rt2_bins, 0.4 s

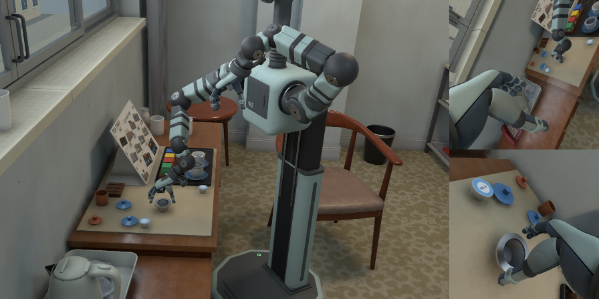R 419 -209 677, 0 -1 -100, 87 -49 0, 80, tips 12 -7 104, 20 86 105, 5 86 105, -8 34 55. L 333 158 1200, -12 13 -98, -64 75 17, 70, tips 13 2 105, 17 -81 105, 3 -81 105, -11 -81 102. Base. Camera 1013 1326 1678, -45 -79 -42, -88 48 4

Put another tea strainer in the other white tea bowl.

0 127 128 123 128 128 128 4 128 130 128 128 126 128 128 126 128 128 128 128 128 128 128 128 128 128 32 128 128 128 128 128 128 128 128 128 128 128 128 128 128 128
